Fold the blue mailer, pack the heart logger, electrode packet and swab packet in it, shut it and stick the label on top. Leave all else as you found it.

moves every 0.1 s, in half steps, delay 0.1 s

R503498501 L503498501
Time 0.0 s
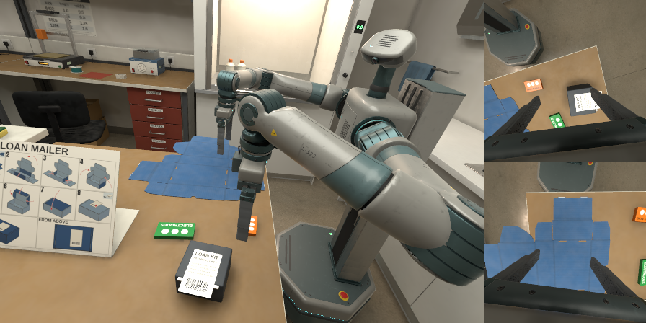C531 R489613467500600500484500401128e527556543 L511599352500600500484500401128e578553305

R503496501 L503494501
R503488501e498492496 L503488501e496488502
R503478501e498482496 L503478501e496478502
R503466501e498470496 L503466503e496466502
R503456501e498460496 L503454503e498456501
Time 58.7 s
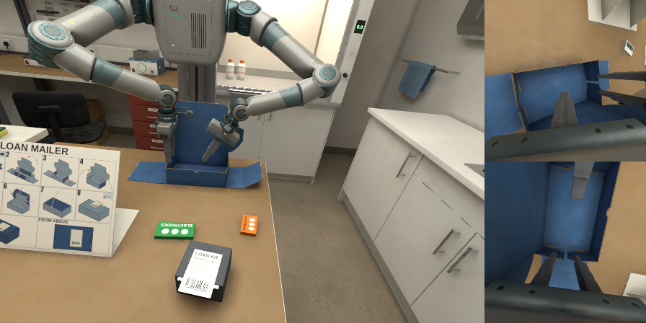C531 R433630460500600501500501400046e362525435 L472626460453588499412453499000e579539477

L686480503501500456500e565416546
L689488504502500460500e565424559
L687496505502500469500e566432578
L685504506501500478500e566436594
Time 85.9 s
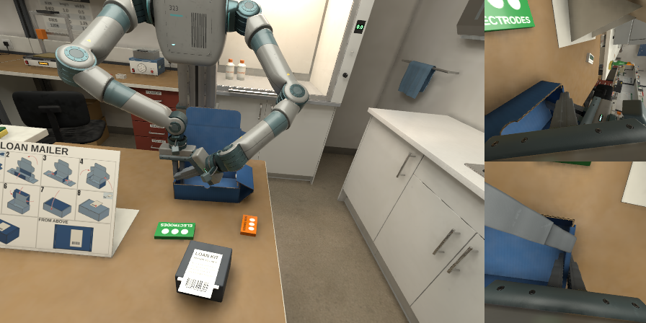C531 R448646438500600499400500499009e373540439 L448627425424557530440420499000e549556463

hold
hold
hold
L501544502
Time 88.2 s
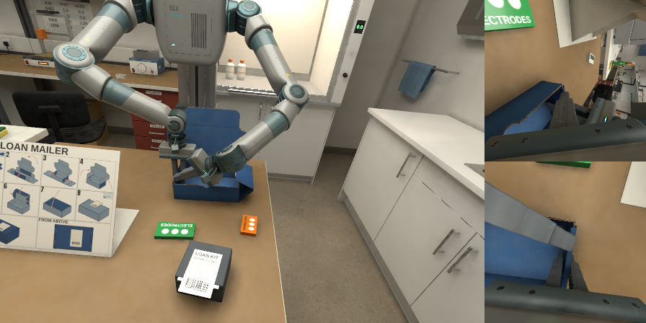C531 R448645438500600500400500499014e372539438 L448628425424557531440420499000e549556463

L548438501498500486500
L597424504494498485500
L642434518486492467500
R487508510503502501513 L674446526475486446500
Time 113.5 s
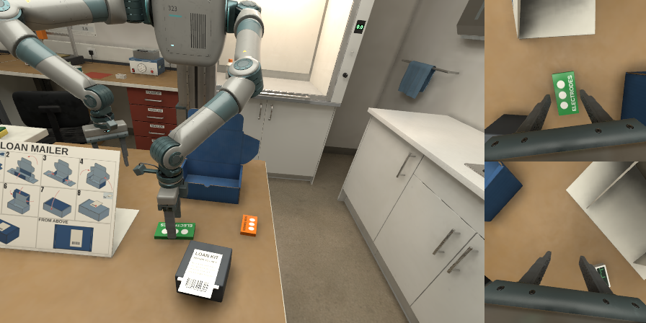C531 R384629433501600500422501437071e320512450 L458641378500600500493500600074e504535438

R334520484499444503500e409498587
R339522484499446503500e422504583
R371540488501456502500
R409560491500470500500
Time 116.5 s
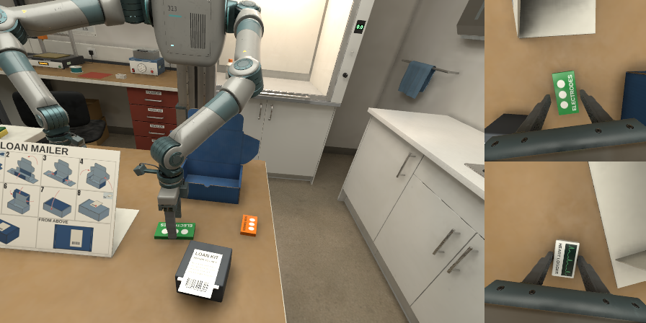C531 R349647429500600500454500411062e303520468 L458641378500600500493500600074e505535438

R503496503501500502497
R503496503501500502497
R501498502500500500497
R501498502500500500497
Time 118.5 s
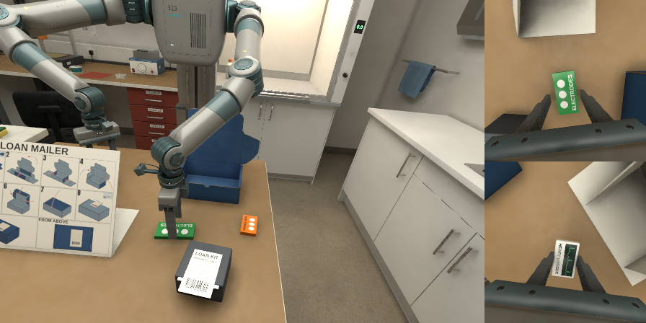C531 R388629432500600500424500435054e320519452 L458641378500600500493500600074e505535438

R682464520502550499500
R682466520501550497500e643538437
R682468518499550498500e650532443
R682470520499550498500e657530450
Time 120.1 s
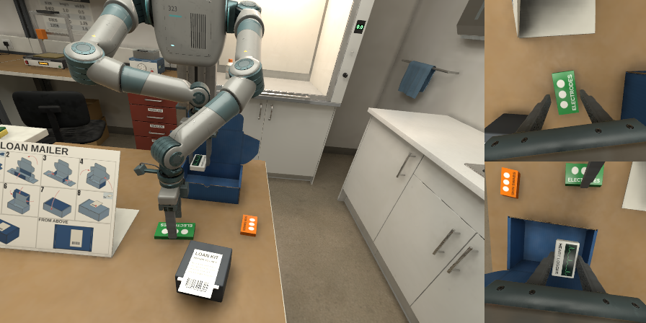C531 R467620440500600500400500505054e384535436 L458641378500600500493500600074e505535438

R499594503e514548522
R498600501
R499592503498500501500
R499580503
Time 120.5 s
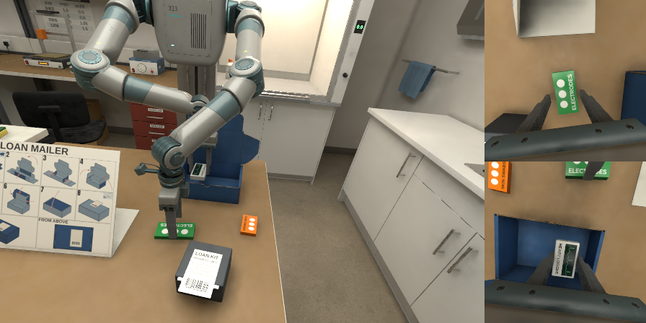C531 R467633440500600501400500505054e386542439 L458641378500600500493500600074e505535438

R499562503
R499546503
R498526501
R499512503500500500512
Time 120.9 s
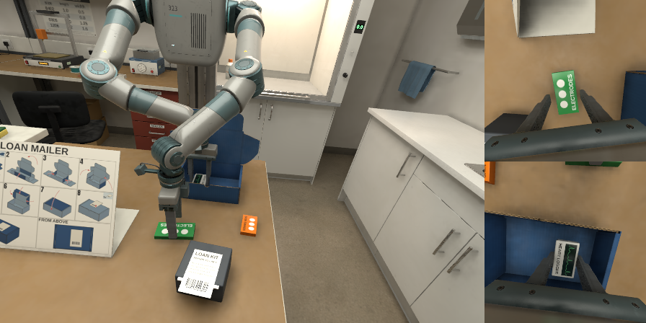C531 R467645440500600500400500505054e388548443 L458641378500600500493500600074e505535438

hold
hold
hold
R501490502
R501452502
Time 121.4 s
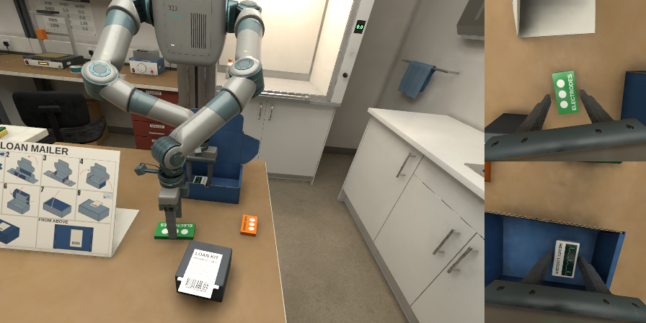C531 R467646440500600500400500505066e388549443 L458641378500600500493500600074e505535438

R500410500
R498376501
R494362501500496500500e479422461
R472360501501480502500e466410460
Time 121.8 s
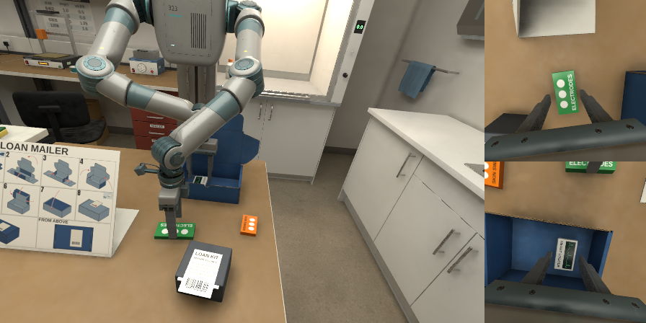C531 R468635440500600500400500505066e386543440 L458641378500600500493500600074e505535438

R447358499503460503500
R423358498504442505500
R410358497507432506500
R403360498507426506500
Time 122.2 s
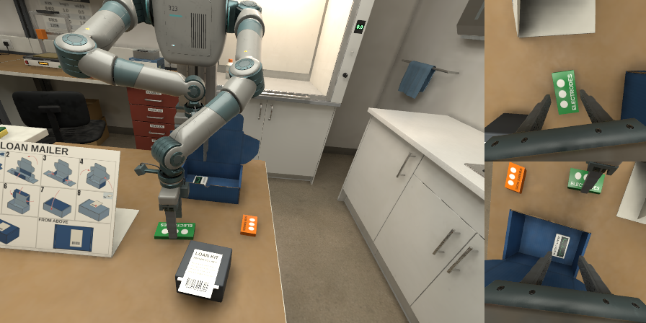C531 R461612439499600500401499488066e379528434 L459641378500600500493500600074e505535438

R400364499508422508500
R398378515508412508500
R396400538508402509500
R404440569508394509500e440442506
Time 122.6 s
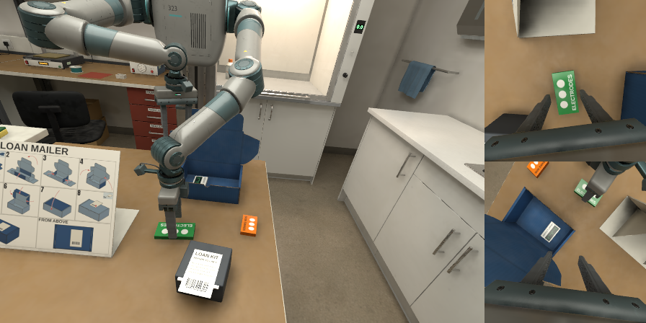C531 R445590439495600502415497447066e365510431 L458641378500600500493500600074e505535438

R409478593508390509500e456468508
R417508611508388509500e468490507
R424520613508392509500e483502505
R447518584508422508500
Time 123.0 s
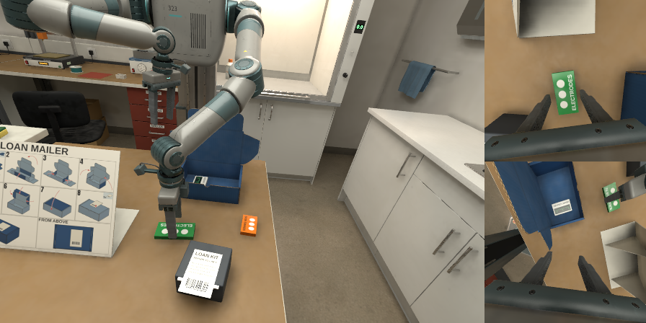C531 R430583451489599501461497408066e356502432 L458641378500600500493500600074e505535438

hold
R491504519503484503500
hold
hold
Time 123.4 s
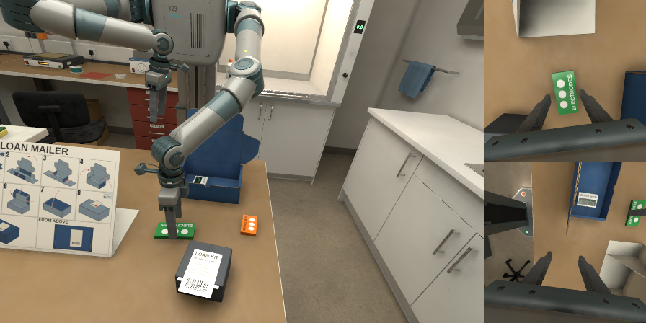C531 R423586462486599499495499400066e355503432 L458641378500600500493500600074e505535438

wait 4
R499500503
hold
hold
L500510504
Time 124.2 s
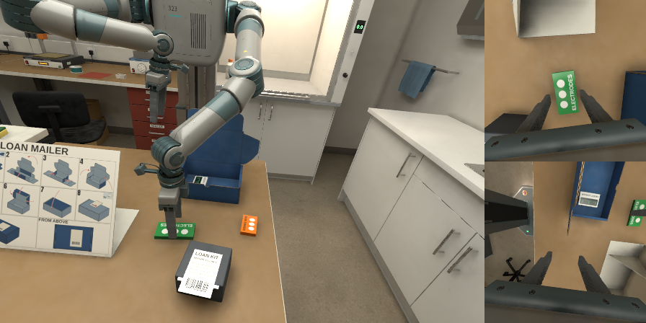C531 R423586462486599500495499400066e355503432 L458641378500600500493500600074e505535438

L500520504
L500530504
L500532504
L501522506
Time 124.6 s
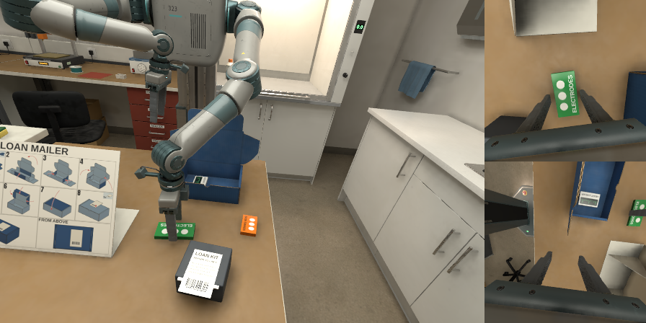C531 R423586462486599500495499400066e355503432 L458645378500600500493500600074e503537439

L500510504498502501497
hold
L502500504500500500497
L502498504500500500497
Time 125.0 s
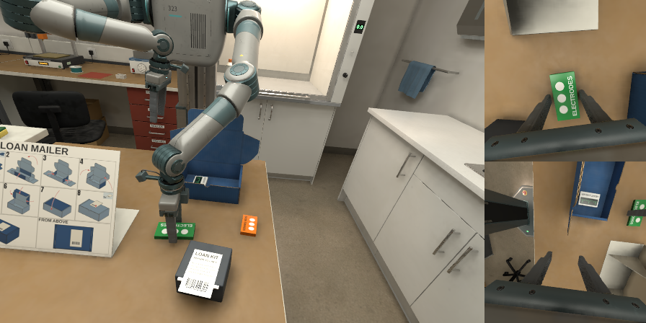C531 R423586462486599500495499400066e355503432 L458647378500600500494500600069e502539440

L502498504500500500497
R501498502 L502496504500500500497
L502496504500500500497
L501496502500500500497
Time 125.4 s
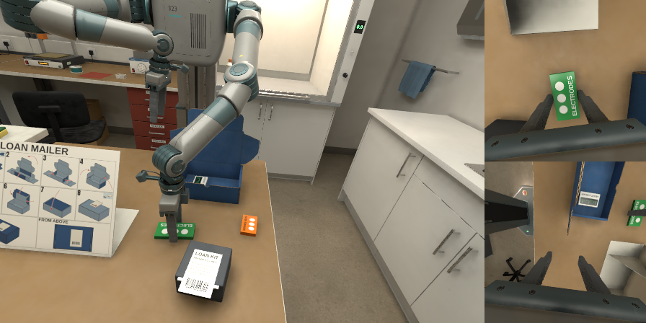C531 R423586462486599500495499400066e355503432 L458647378500600500494500600063e501539440

L501498502500500500497
L499498503500500500497
L500498504500500500497
L500496504500500500497
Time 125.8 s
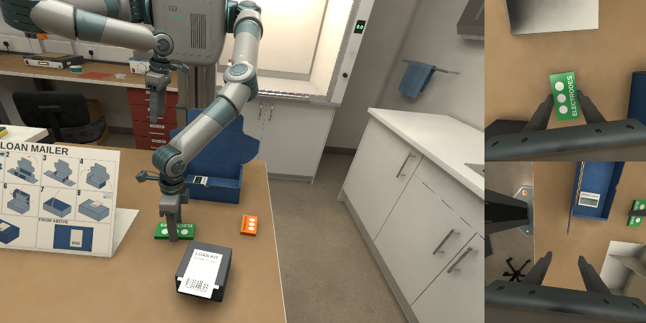C531 R423586462486599500495499400066e355503432 L458647378500600500494500600058e501539440

L502496504500500500497
hold
L502496504498500501497
hold
L502490504500500500497
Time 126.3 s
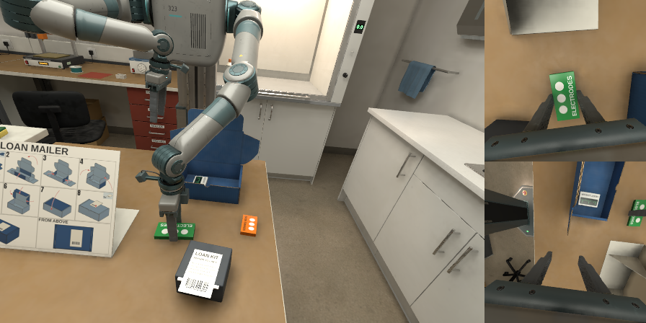C531 R423586462486599500495499400066e355503432 L458647378500600500494500600057e501539440

L502458504500498500500
L504422509500494500500
L517398530500480500500
L531392557500464500500
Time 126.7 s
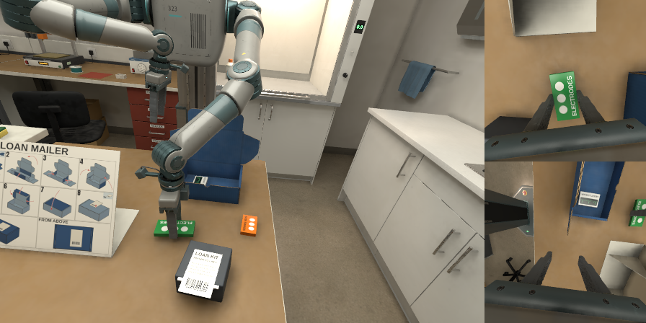C531 R423586462486599500495499400066e355503432 L458642378500600500493500600056e505535438

L546400583500446500500
L558410606500430500500
L568428628503416501500e639460525
L574452642503404501500e641492544
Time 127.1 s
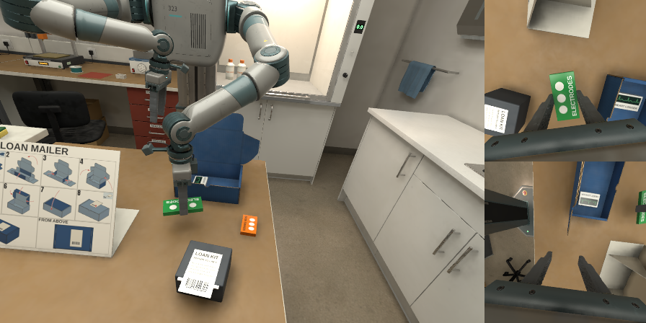C531 R423586462486599500495499400066e355503432 L466624391500600499462501593056e532521438

L580472653503396501500e638514559
L585488657503392501500
L586494661503388501500
L588498665502388499500
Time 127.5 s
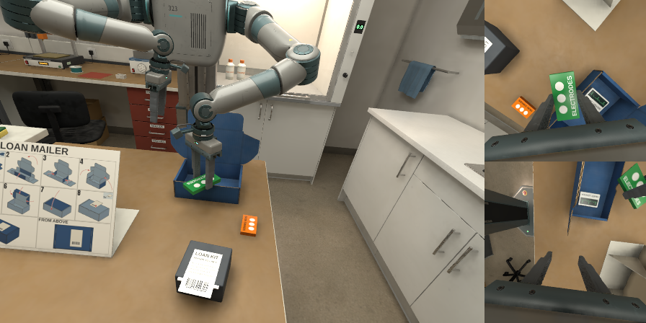C531 R423586462486599500495499400066e355503432 L477620412500600499422500563056e550522445

L580498651502396499500
L554498605502430499500
L528500555502462499500
hold
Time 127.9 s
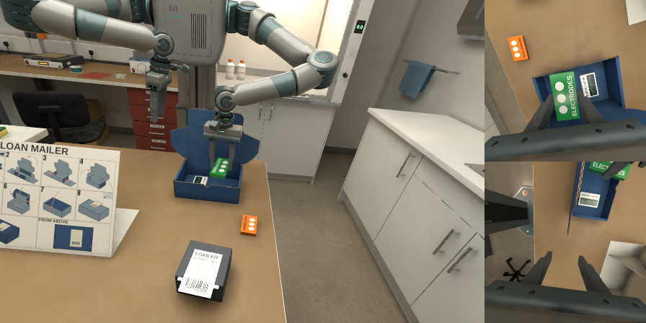C531 R423586462486599500495499400066e355503432 L490620436500600499401500511056e568526459

hold
hold
L497532503
L500566504e483532501
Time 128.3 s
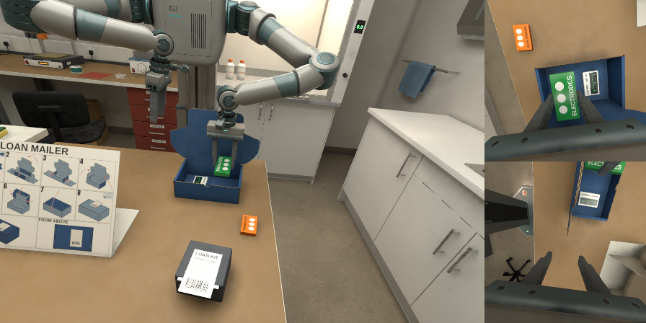C531 R423586462486599500495499400066e355503432 L491620438500600500400500505056e569527460

L500594504e477546503
L498600501e476550506
L498594501e477552508
L499580503e479544507
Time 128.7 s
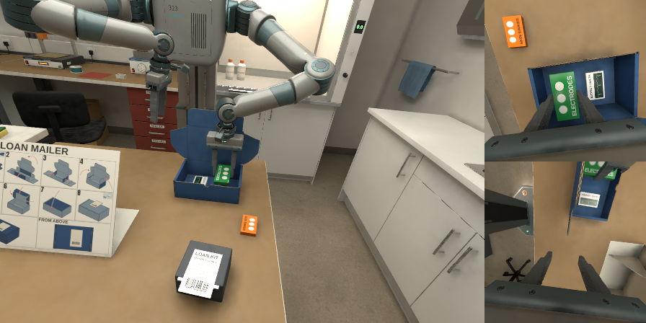C531 R423586462486599500495499400066e355503432 L491633438500600500400500505056e566533461

L499562503
L499544503
L499526503
L499512503500500500513
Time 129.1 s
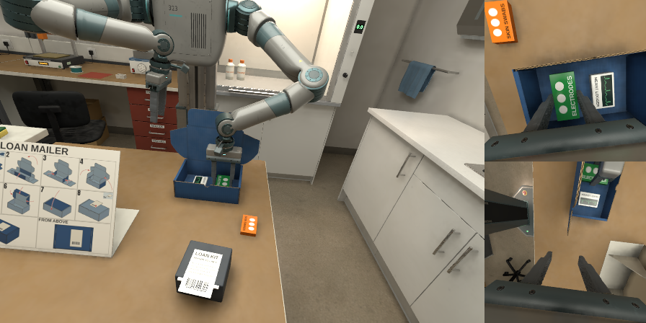C531 R423586462486599500495499400066e355503432 L491645439500600500400500505056e563540462

hold
hold
hold
L498490501
L498452501
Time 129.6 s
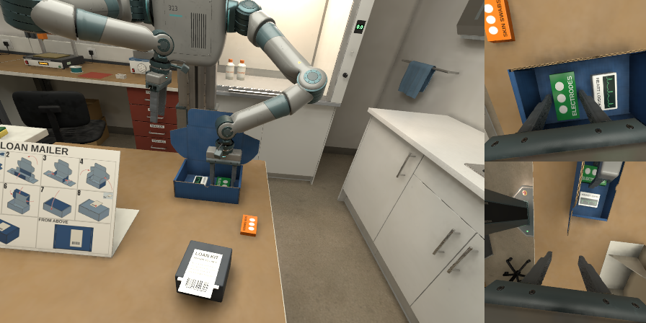C531 R423586462486599500495499400066e355503432 L491646439500600501400500505069e563541462

L500408500
L499374498e529432486
L503366492e525424483
L513396449500502500500e513432479
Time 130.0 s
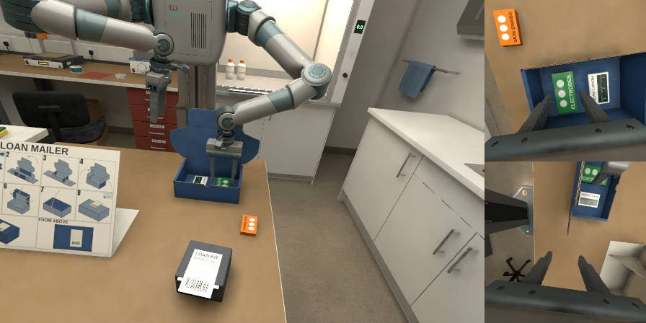C531 R423586462486599500495499400066e355503432 L491632438500600500400500505069e567532461

L526434402500504500500e500448478
L541474363e487464475
L551498350500504500500
L567518352500504500500
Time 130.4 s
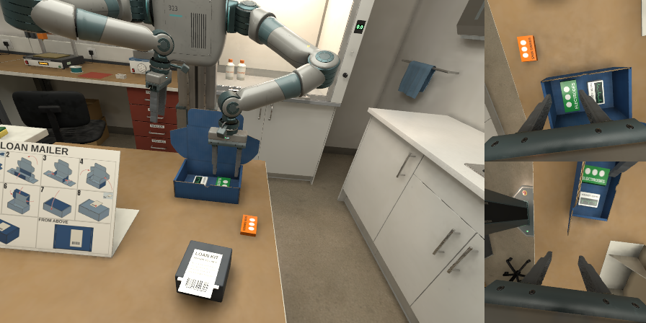C531 R423586462486599500495499400066e355503432 L495622422500600500400500507069e566524457

L583534363500506500500
L598548373
L602560387497504499500
L585576414497504499500
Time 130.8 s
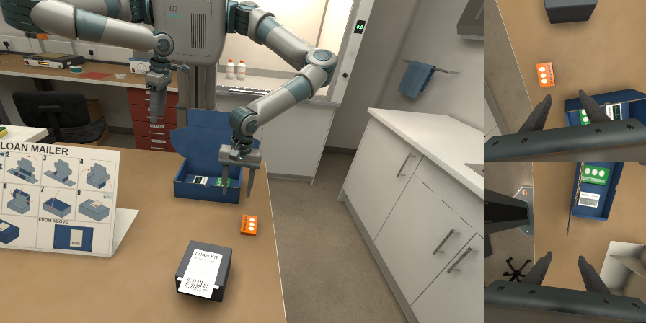C531 R423586462486599500495499400066e355503432 L509628399500600502400499509069e563526455

L557586445
L530568474
L511538491
hold
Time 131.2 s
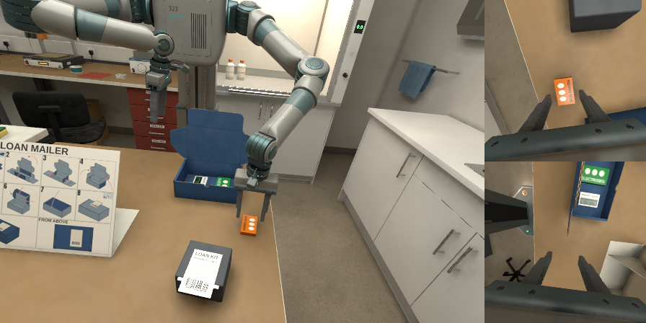C531 R423586462486599500495499400066e355503432 L518639390499600502401499511069e558532454

hold
hold
L499500503
L499506503
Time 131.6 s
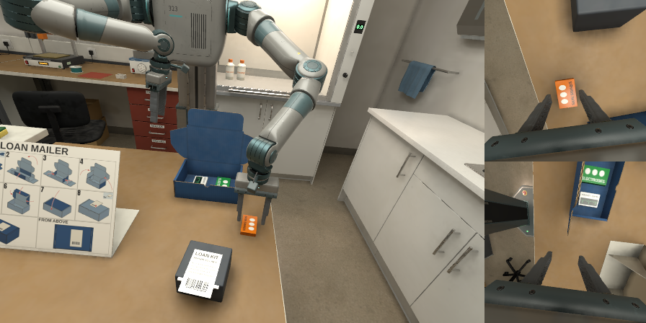C531 R423586462486599500495499400066e355503432 L519641390500600501401500511069e558533454

L497516503
L495526504
L495532504
L497528503
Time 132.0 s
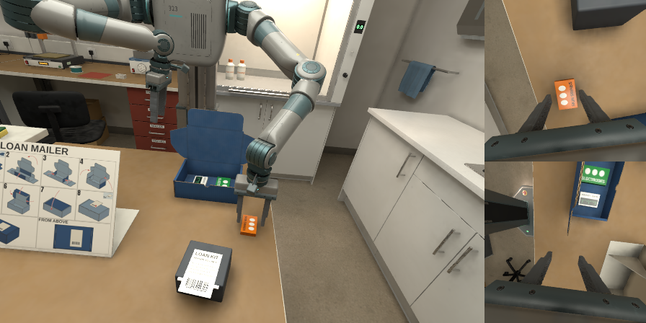C531 R423586462486599500495499400066e355503432 L519643390500600501401500511069e557534454

L499518503
L499508503498500501497
L499500503
L499498503500500500497
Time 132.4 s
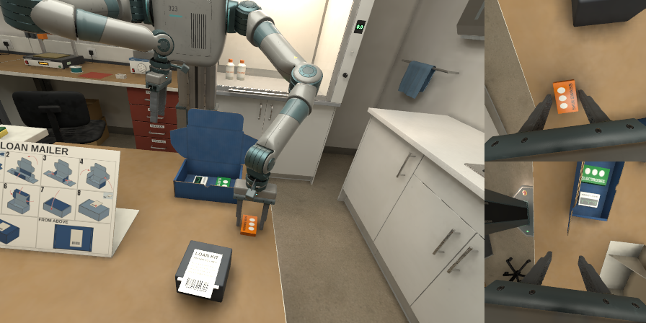C531 R423586462486599500495499400066e355503432 L518647390500600500401500511066e555537454

hold
L499496503500500500497
hold
L499496503500500500497
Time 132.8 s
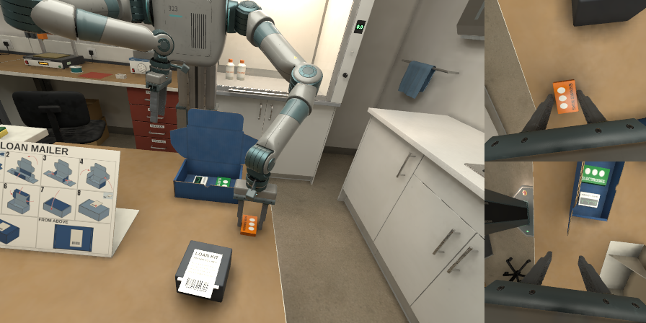C531 R423586462486599500495499400066e355503432 L519647390500600501401500511060e555537454

hold
L498498501499500498497
hold
L499498503500500500497
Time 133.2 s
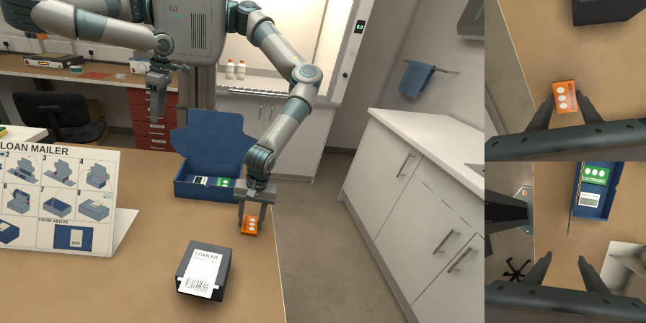C531 R423586462486599500495499400066e355503432 L519647390500600500401500511054e555537454

L499496503500500500500
L499496503500500500497
hold
L499498503500500500497
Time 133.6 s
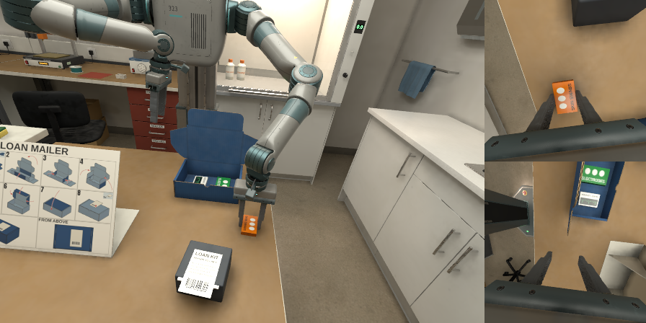C531 R423586462486599500495499400066e355503432 L519647390500600500401500511051e555537454

L499498503500500500497
L499480503
L497446503500500500497
L493412514e534448498
L482392534e548434506
L465388561500498500500
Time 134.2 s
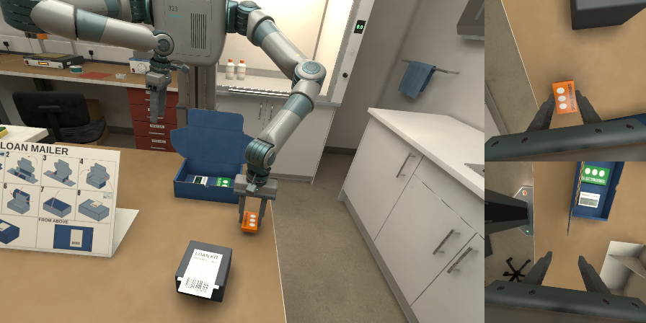C531 R423586462486599500495499400066e355503432 L518641390500600500401500511050e558533454

L450394587
L437414607500496500500
L429442624502496499500
L422466633502494499500
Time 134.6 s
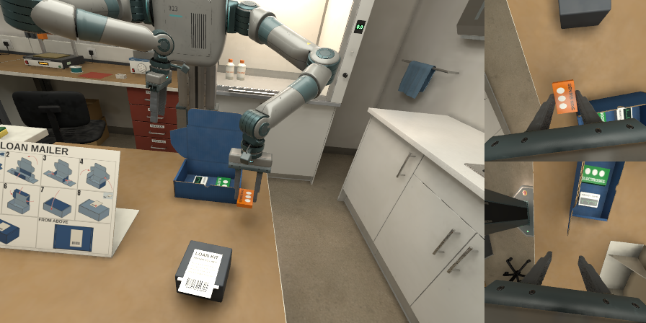C531 R423586462486599500495499400066e355503432 L511624402500600499400500510050e567523457

L418484639
L418494644503496501500e497516503
L418498644503496501500
L431498619501496502500
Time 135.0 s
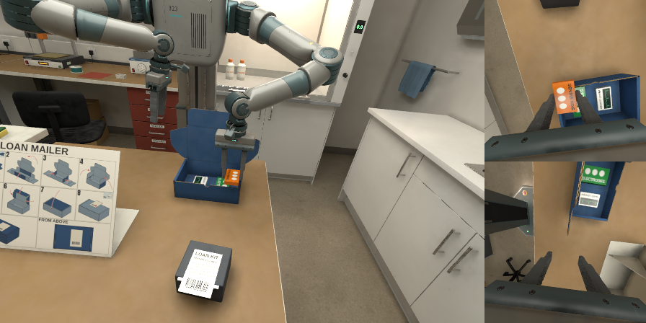C531 R423586462486599500495499400066e355503432 L499620423501600499400501507050e570523460

L456498575
hold
L492498512
hold
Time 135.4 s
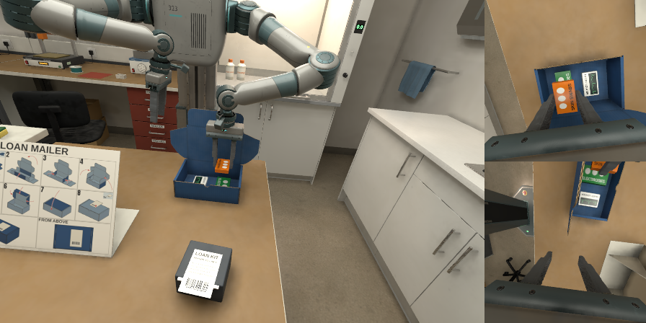C531 R423586462486599500495499400066e355503432 L490620438500600499400500505050e568527460

hold
L499498503
hold
hold
L496498502
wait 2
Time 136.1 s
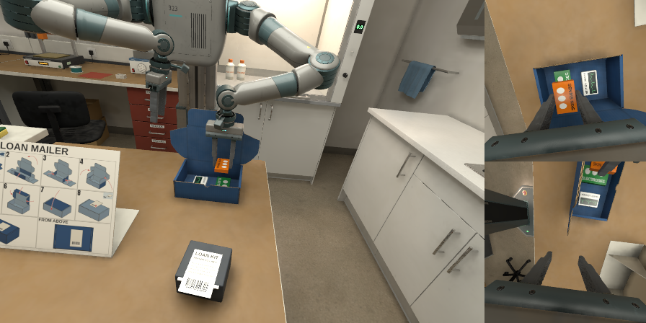C531 R423586462486599500495499400066e355503432 L490620439500600500400500505050e568527459

hold
hold
L499540503
L499578503
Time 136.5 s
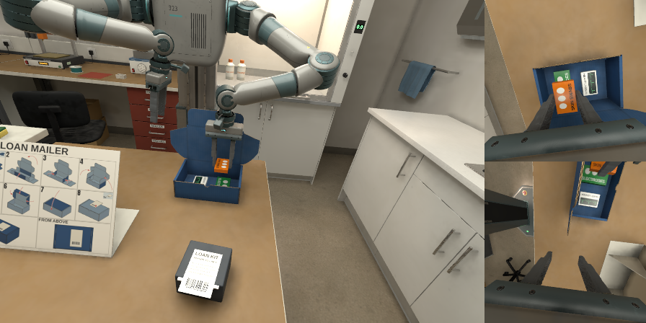C531 R423586462486599500495499400066e355503432 L490620438500600500400500505050e568527459

L500606504
L501606502e475554507
L499586503
L498562501
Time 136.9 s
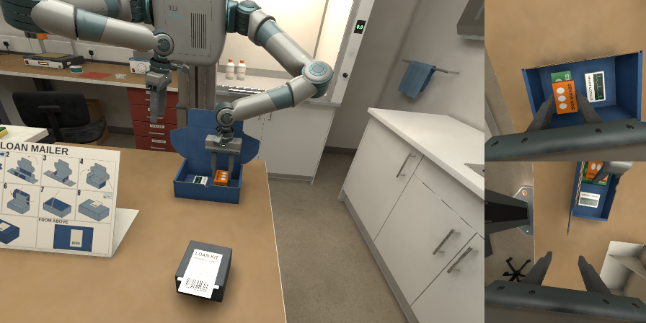C531 R423586462486599500495499400066e355503432 L490638438500600500400500505050e564536461

L499534503
L498514501500500500513
hold
hold
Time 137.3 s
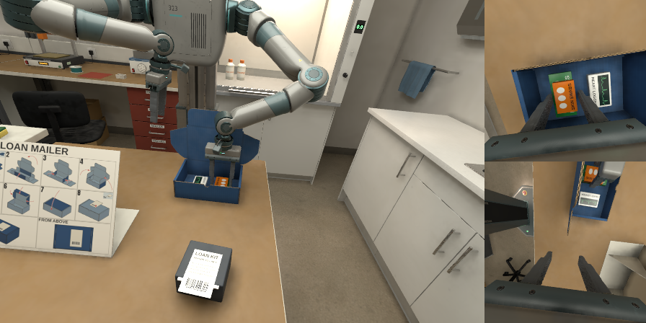C531 R423586462486599500495499400066e355503432 L490642439500600500400500505063e563539461

hold
L499490503
L499452503
L501408502
L506374499499508498500e529428487
